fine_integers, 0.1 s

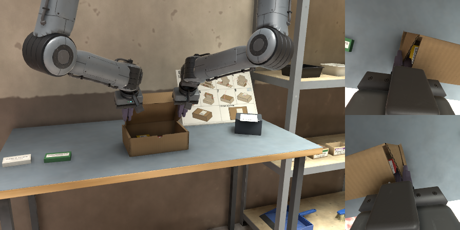R 376 -108 143, 55 -3 -83, -8 -100 -2, 6. L 381 113 145, 55 0 -83, 4 -100 3, 6. Base. Camera -779 305 467, 92 -30 -26, -31 -95 0
37639,-10828,14348,30027,-1371,9071,640,38118,11341,14501,29929,736,9015,650,0,0,0

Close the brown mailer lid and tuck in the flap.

36582,-9960,12942,29191,-1358,11397,471,37049,10600,12923,29148,785,11357,426,7,-2,0
